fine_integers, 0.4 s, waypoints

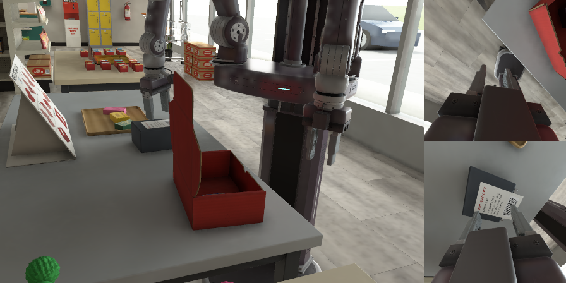R 282 -313 122, -12 -3 -99, -99 -2 13, 67. L 351 270 141, 0 0 -100, 1 -100 0, 40. Base. Camera 1186 529 472, -78 -53 -34, -58 82 4
28249,-31275,12246,21678,-21220,-1085,6747,35053,27031,14120,-31386,-86,17,4016,0,0,0

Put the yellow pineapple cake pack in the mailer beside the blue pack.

25532,-46249,11687,19989,-23305,-498,6747,35035,27017,14133,-31371,-88,7,4016,5,-10,2
